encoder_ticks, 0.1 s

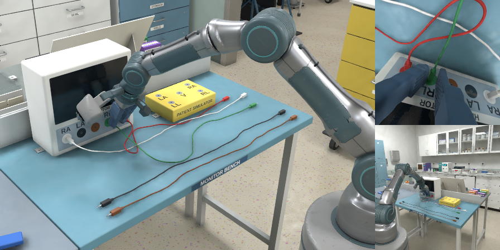R joints -38 43 78 -18 32 31, 659 445 71, 47 17 -87, -34 94 0, 17. Torso joints 49. Base. Camera -559 832 805, 76 -40 -50, -45 -89 3
1613,2536,2931,1846,2409,2403,17,49,0,0,2048

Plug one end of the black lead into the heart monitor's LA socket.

1613,2485,2981,1939,2395,2247,17,49,0,0,2048
